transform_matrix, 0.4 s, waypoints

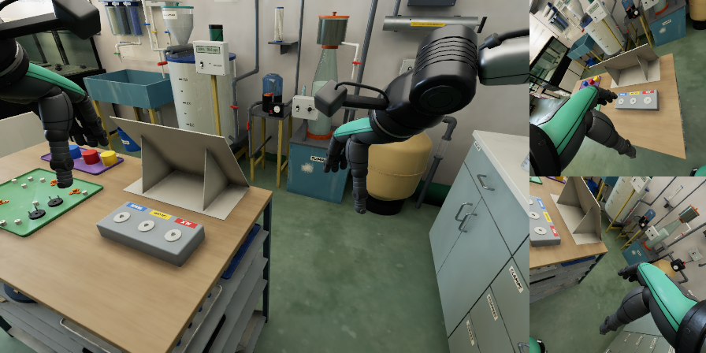R 435 -210 307, 0 0 -100, 100 0 0, 96, tips 15 -12 123, 21 106 124, 4 106 125, -13 107 122, -28 104 102. L 469 177 375, 0 0 -100, -100 0 0, 96, tips 15 12 123, 21 -106 124, 4 -106 125, -13 -107 122, -28 -104 102. Base. Head -10 30. Camera 110 -16 546, 83 -15 -54, -18 -98 1
right matrix: -0.001 1.000 -0.001 0.435 1.000 0.001 0.000 -0.210 0.000 -0.001 -1.000 0.307; gripper: 0.096; thumb: 0.015 -0.012 0.123; index: 0.021 0.106 0.124; middle: 0.004 0.106 0.125; ring: -0.013 0.107 0.122; little: -0.028 0.104 0.102
left matrix: 0.001 -1.000 -0.002 0.469 -1.000 -0.001 0.001 0.177 -0.001 0.002 -1.000 0.375; gripper: 0.096; thumb: 0.015 0.012 0.123; index: 0.021 -0.106 0.124; middle: 0.004 -0.106 0.125; ring: -0.013 -0.107 0.122; little: -0.028 -0.104 0.102
base: 0.000 0.000 0.000
head: -0.178 0.519

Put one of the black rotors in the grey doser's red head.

right matrix: -0.001 1.000 -0.002 0.436 1.000 0.001 -0.001 -0.211 -0.001 -0.002 -1.000 0.307
left matrix: 0.000 -1.000 -0.002 0.470 -1.000 0.000 0.000 0.177 0.000 0.002 -1.000 0.375
base: -0.007 0.082 -0.144
